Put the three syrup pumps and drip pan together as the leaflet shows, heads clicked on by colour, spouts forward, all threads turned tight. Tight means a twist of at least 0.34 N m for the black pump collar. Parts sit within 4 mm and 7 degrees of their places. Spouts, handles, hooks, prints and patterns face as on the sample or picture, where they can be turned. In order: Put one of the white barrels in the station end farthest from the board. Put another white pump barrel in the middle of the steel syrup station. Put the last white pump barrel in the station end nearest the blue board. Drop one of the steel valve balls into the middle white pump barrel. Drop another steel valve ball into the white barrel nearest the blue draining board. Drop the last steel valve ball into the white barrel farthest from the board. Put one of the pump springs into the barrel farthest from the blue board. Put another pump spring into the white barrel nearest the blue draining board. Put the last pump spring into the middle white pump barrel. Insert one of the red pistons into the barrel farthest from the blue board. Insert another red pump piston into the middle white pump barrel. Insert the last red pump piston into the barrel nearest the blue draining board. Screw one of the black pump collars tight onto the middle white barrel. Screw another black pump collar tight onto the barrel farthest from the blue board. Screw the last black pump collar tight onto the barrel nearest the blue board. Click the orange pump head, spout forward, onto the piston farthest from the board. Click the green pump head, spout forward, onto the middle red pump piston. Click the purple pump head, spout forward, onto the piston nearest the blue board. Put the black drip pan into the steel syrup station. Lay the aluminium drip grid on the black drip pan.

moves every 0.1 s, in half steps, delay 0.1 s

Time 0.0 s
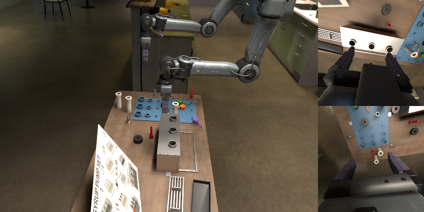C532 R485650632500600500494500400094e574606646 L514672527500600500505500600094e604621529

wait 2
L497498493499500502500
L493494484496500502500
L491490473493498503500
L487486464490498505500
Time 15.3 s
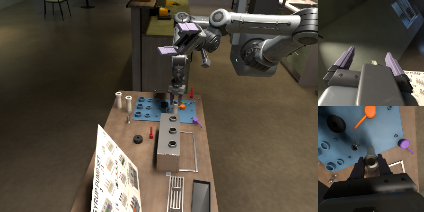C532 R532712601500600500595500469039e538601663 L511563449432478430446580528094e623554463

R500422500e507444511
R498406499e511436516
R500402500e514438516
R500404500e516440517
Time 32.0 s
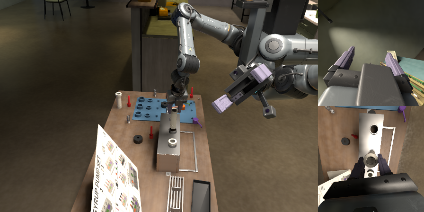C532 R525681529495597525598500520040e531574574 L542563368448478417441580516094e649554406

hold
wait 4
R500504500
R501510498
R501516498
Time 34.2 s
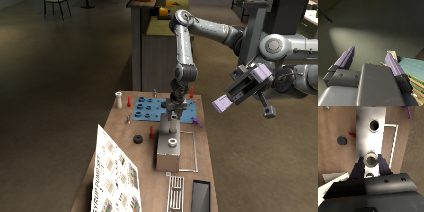C532 R525694529495597525598500520040e529584570 L542563368448478417441580516094e649554406

R500552500
R500546500
R500532500
R500520500
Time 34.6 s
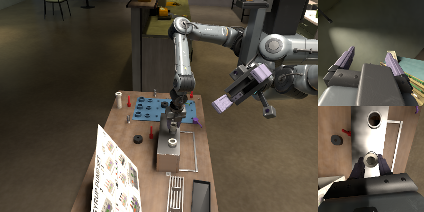C532 R525704529495597525598500520040e528590568 L542563368448478417441580516094e649554406

hold
R500502500
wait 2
R500500500500500500514
hold
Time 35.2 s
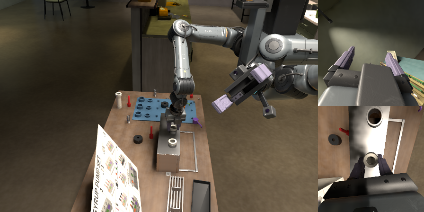C532 R525707529495597525598500520040e528592568 L542563368448478417441580516094e649554406

hold
hold
hold
hold
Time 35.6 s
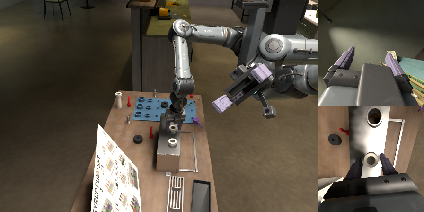C532 R525707529495597525598500520054e528592568 L542563368448478417441580516094e649554406

R500494500
R500484500
R494474506
R485468517
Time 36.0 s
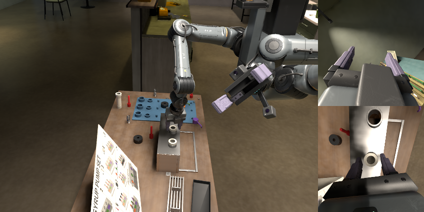C532 R525704529495597525598500520054e528590569 L542563368448478417441580516094e649554406

R479474527502498501504
R474488535503494502500
R461498549503490502500e499484525
R447504564506488501500
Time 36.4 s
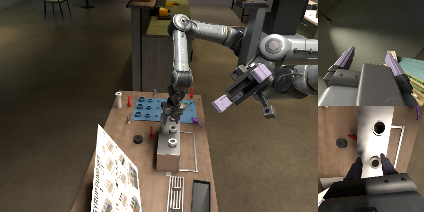C532 R521700534493596526597501522054e528586573 L542563368448478417441580516094e649554406

R437506576506488501500
R433508583505488503500e489510564
R431506586505488503500e490516566
R431508586507486504500e491524567
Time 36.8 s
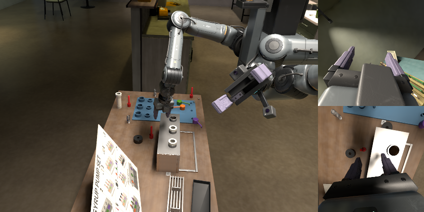C532 R508701550489595529595501531058e526586583 L542563368448478417441580516094e649554406

R430506584507486504500e495522565
R432506585505488503500e498524564
R429506585505488503500e501526564
R429508585507486504500e503528560
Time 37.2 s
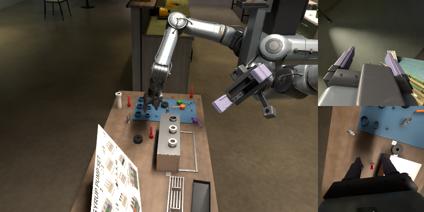C532 R490703571484593532591501542058e525592602 L542563368448478417442580516094e649554406

R429508585507486504500e505532557
R430506584507486504500e508534556
R431506586507486504500e510532553
R430506584505488503500e511530547
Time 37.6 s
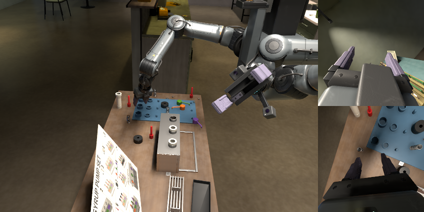C532 R474704590478591535586501551058e527599614 L542563368448478417442580516094e649554406

R430508584505488503500e509534539
R429508585507486504500e511534535
R430506584507486504500e508534529
R431506582504486505500
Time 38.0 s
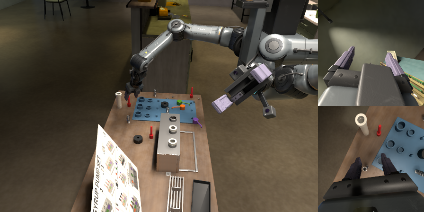C532 R461706607474589537581500558058e528605620 L542563368448478417441580516094e649553406

R439506573504488505500
R447504559505490503500e501520498
R461504541503492502500e499524497
R475502525
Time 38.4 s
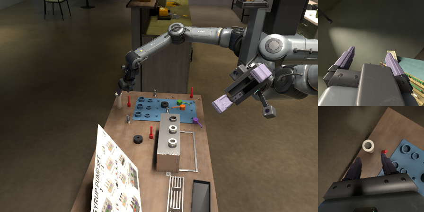C532 R446707625468587538576499565058e529612621 L542563368448478417441580516094e649554406

R488500512501498503500
hold
R498500499
hold
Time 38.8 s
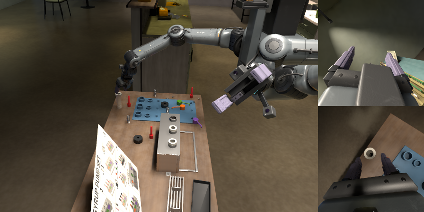C532 R444707627467587537575500567058e529612622 L542563368448478417441580516094e649554406

hold
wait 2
R499506502
R495512504
R492520509
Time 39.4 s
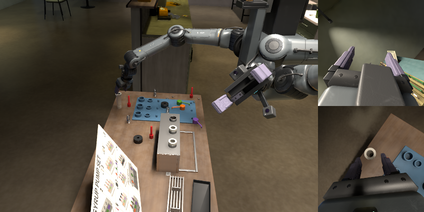C532 R443708628466586537575500567058e529613621 L542563368448478417441580516094e649554406

R491528511
R490530513
R488528512
R489522510
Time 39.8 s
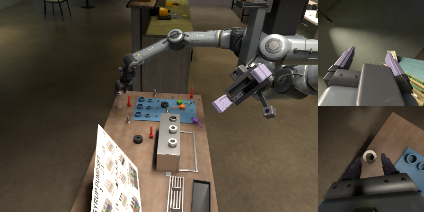C532 R441715630467587537575500567058e528619617 L542563368448478417441580516094e649554406

R494514506
R498508503
hold
hold
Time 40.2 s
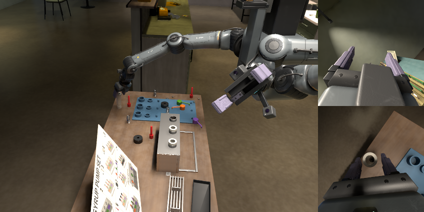C532 R440717631467587537575500567058e528621615 L542563368448478417441580516094e649554406

R500498500500500500476
hold
R500500500
hold
hold
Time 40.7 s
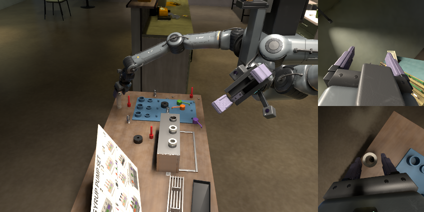C532 R440717631467586537575500567058e528621615 L542563368448478417441580516094e649554406

hold
hold
hold
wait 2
R500490500
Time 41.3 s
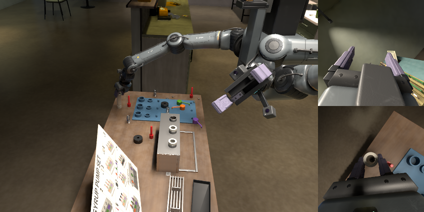C532 R440717631467586537575500567040e528621615 L542563368448478417441580516094e649554406

R501478498
R509464494
R522456483
R538456469500502500500
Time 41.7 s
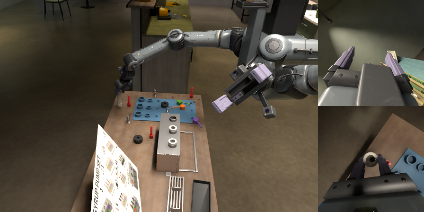C532 R443710629466586537575500567040e529615620 L542563368448478417441580516094e649554406

R553464455500506500500
R568468443499508497500
R574468437499508497500
R575466436500508500500e504472512
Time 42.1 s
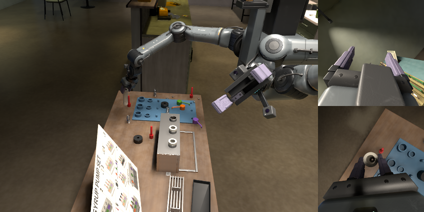C532 R456702618468587539578500563040e532607628 L542563368448478417441580516094e649554406

R576466437500508500500e502470504
R576466437501506498500e496466491
R576466434499506497500e491454476
R577468435499508497500e490442463
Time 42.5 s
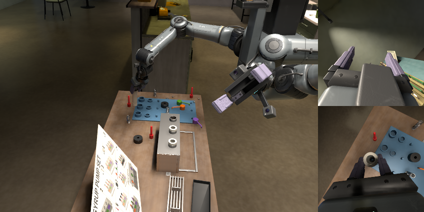C532 R473694603470587540580500560040e531599627 L542563368448478417441580516094e649554406

R576466437500510500500e490432452
R576466437501508498500e492428441
R577468435501508498500e495426431
R579468436501510498500e498436431
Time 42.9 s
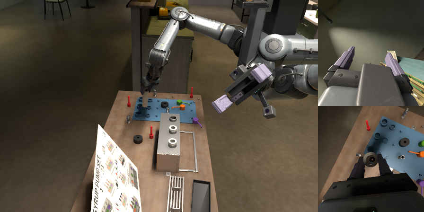C532 R488687591472587541583501555040e530588619 L542563368448478417441580516094e649554406

R579468436499510497500e504436425
R577470435501508498500e509434416
R578472433501508498500e515438411
R578480433501508498500e515454415
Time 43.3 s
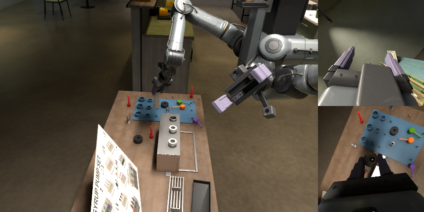C532 R505681577475587543586500550040e531573602 L542563368448478417441580516094e649554406

R575490436500508500500e515466418
R564502445e515476425
R551508459501504498500e509492442
R533510473e501504463
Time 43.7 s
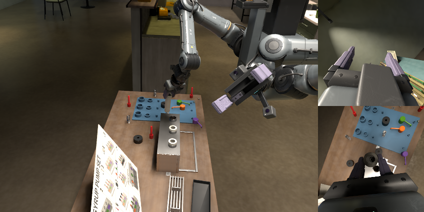C532 R521679564477586545589500546040e535565582 L542563368448478417441580516094e649554406

R517508484498502499500
R507504493
R503502499500500500500
R500500500
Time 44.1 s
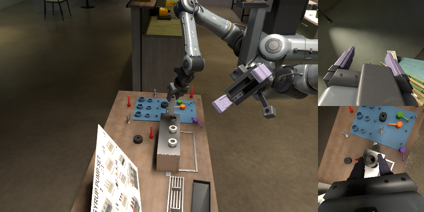C532 R524680562478587544589500545040e535566580 L542563368448478417441580516094e649553406

hold
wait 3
R501500494
R505500489
R510502480501500498500
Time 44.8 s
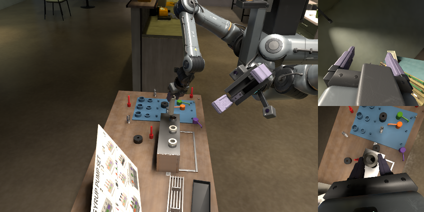C532 R524681561477587545589500545040e535566579 L542563368448478417441580516094e649554406

R513504475
R511504478501500498500
R507504488501500498500
R503508495
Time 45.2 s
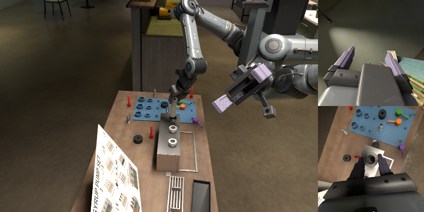C532 R526681556478587545589498545040e535568574 L542563368448478417441580516094e649554406

R501514498
R500518500
R500518500
R500512500
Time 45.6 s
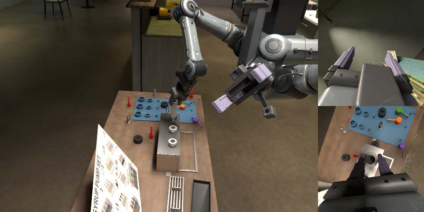C532 R527684556479587545589498545040e534570573 L542563368448478417441580516094e649554406

hold
hold
hold
R500506500
R500516500
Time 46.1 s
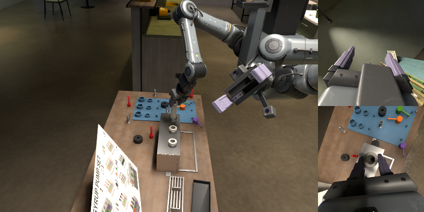C532 R527686556479587545589498545040e533571573 L542563368448478417441580516094e649554406

R500532500
R500544500
R500552500
R500554500e492538479
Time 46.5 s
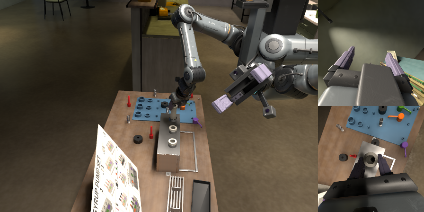C532 R527692556479587545589498545040e532576571 L542563368448478417441580516094e649554406

R500550500
R500542500
R500530500
R500518500
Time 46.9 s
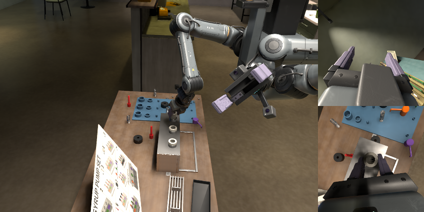C532 R527704556479587545589498545040e530585566 L542563368448478417441580516094e649553406

R500508500
R500502500
hold
hold
R500500500500500500514
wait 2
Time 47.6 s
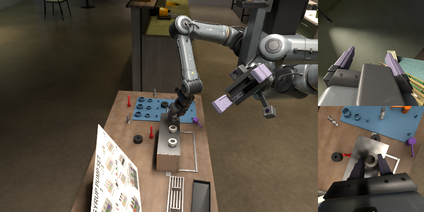C532 R527706556479587545589498545040e529587566 L542563368448478417441580516094e649553406

hold
hold
hold
R500494500
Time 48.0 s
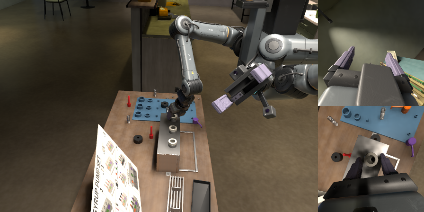C532 R527706556479587545589498545054e529587566 L542563368448478417441580516094e649553406

R500486500
R501476503
R504466509
R508468517499496497476
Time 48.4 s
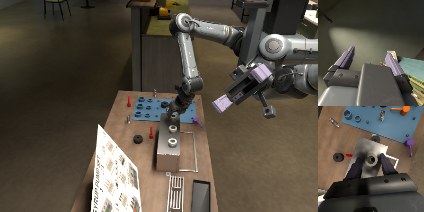C532 R527702557479587545589498545054e530584567 L542563368448478417441580516094e649553406

R513480524498490492500
R518490539497484489500
R526498561498482487500e497478555
R532504574496482488500e492496577
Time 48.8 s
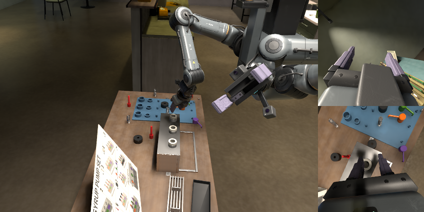C532 R530698564480589542584494553035e530579575 L542563368448478417441580516094e649553406

R536510576496482488500e486516595
R532514571497482489500e489522587
R527516556495478490500e495526584
R525518548493472489500e500534596
